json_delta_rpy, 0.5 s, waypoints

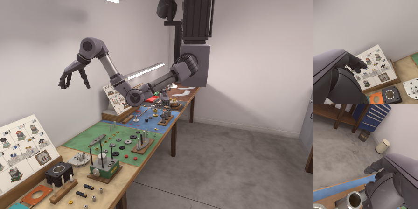R 195 -398 962, 0 0 -100, -43 90 1, 70, tips 15 -12 123, 26 104 125, 5 43 76, -11 40 66, -27 38 59. L 593 424 1370, 0 0 -100, -100 0 0, 96, tips 15 12 123, 26 -105 124, 5 -106 125, -16 -106 122, -40 -102 103. Base. Camera 76 1305 1618, 12 -93 -35, -99 -13 0

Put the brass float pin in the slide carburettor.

{"right": {"position": {"x": 40.3, "y": 10.9, "z": 5.1}, "rotation": {"roll": -0.1, "pitch": 0.0, "yaw": -20.6}, "grip": 0.57, "thumb": {"thumb_x": -0.9, "thumb_y": 11.9, "thumb_z": 1.4}, "index": {"index_x": -1.5, "index_y": -12.1, "index_z": 0.5}, "middle": {"middle_x": 0.0, "middle_y": 0.5, "middle_z": -2.4}, "ring": {"ring_x": -0.2, "ring_y": 0.1, "ring_z": -0.3}, "little": {"little_x": -0.3, "little_y": -0.1, "little_z": 0.1}}, "base": {"forward": -0.1, "left": -0.1, "turn_left": 0.0}}
